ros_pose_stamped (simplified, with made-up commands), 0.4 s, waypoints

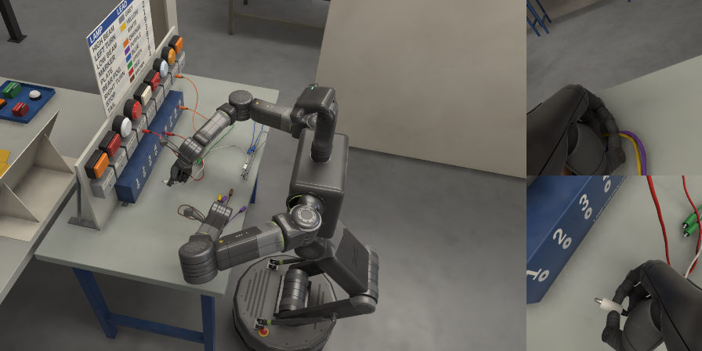R 548 -5 69, 32 55 -77, 18 -83 -53, 1, tips 17 35 105, 19 57 107, 7 46 62, -10 43 56, -22 42 51. L 371 265 -4, 34 3 -94, 9 -100 0, 0, tips 18 -38 106, 19 -51 108, 7 -45 62, -10 -43 56, -22 -42 51. Base. Camera 72 984 1299, 8 -68 -73, -98 -20 8
right_pose: {position: {x: 0.5480, y: -0.0047, z: 0.0692}, orientation: {x: -0.940, y: -0.041, z: -0.182, w: 0.287}}
right_gripper: {position: 0.0013}
right_thumb: {thumb_x: 0.0175, thumb_y: 0.0350, thumb_z: 0.1051}
right_index: {index_x: 0.0186, index_y: 0.0569, index_z: 0.1073}
right_middle: {middle_x: 0.0067, middle_y: 0.0455, middle_z: 0.0624}
right_ring: {ring_x: -0.0098, ring_y: 0.0427, ring_z: 0.0557}
right_little: {little_x: -0.0219, little_y: 0.0415, little_z: 0.0511}
left_pose: {position: {x: 0.3714, y: 0.2654, z: -0.0041}, orientation: {x: -0.984, y: -0.044, z: -0.175, w: 0.009}}
left_gripper: {position: 0.0000}
left_thumb: {thumb_x: 0.0178, thumb_y: -0.0379, thumb_z: 0.1061}
left_index: {index_x: 0.0193, index_y: -0.0509, index_z: 0.1081}
left_middle: {middle_x: 0.0065, middle_y: -0.0453, middle_z: 0.0625}
left_ring: {ring_x: -0.0099, ring_y: -0.0428, ring_z: 0.0560}
left_little: {little_x: -0.0218, little_y: -0.0415, little_z: 0.0507}
base: {forward: 0.0000, left: 0.0000, turn_left: 0.000}

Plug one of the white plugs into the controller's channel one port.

right_pose: {position: {x: 0.5951, y: 0.0174, z: 0.0398}, orientation: {x: -0.929, y: 0.062, z: -0.217, w: 0.295}}
right_gripper: {position: 0.0000}
right_thumb: {thumb_x: 0.0206, thumb_y: 0.0527, thumb_z: 0.0953}
right_index: {index_x: 0.0225, index_y: 0.0392, index_z: 0.0954}
right_middle: {middle_x: 0.0067, middle_y: 0.0456, middle_z: 0.0623}
right_ring: {ring_x: -0.0107, ring_y: 0.0425, ring_z: 0.0556}
right_little: {little_x: -0.0212, little_y: 0.0407, little_z: 0.0515}
left_pose: {position: {x: 0.3721, y: 0.2662, z: -0.0057}, orientation: {x: -0.984, y: -0.044, z: -0.175, w: 0.009}}
left_thumb: {thumb_x: 0.0210, thumb_y: -0.0616, thumb_z: 0.0889}
left_index: {index_x: 0.0241, index_y: -0.0294, index_z: 0.0890}
left_middle: {middle_x: 0.0065, middle_y: -0.0446, middle_z: 0.0632}
left_ring: {ring_x: -0.0104, ring_y: -0.0424, ring_z: 0.0560}
left_little: {little_x: -0.0211, little_y: -0.0407, little_z: 0.0513}
